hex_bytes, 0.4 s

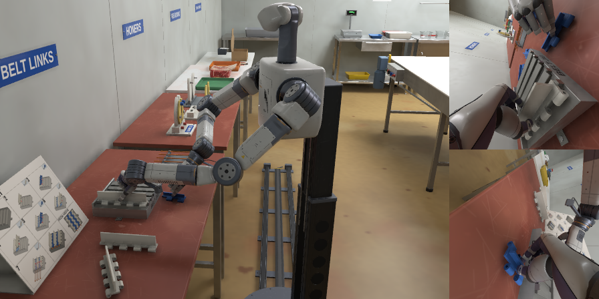R -208 818 1629, -53 83 15, -27 0 -96, 0, tips 15 38 125, 16 56 126, 6 44 74, -10 40 66, -22 39 59. L -394 773 1514, -57 81 12, -9 8 -99, 9, tips 15 -29 124, 15 -64 125, 7 -43 71, -10 -40 64, -21 -39 59. Base. Camera 848, 0 36 93, 100 0 0

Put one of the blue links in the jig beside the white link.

800800800800800800FFF80583C7ED8047C57F18008027CC8027FD7CD8018067D773B7E26EE800800800E8780080080080080080080180181C800800810800800800800800800
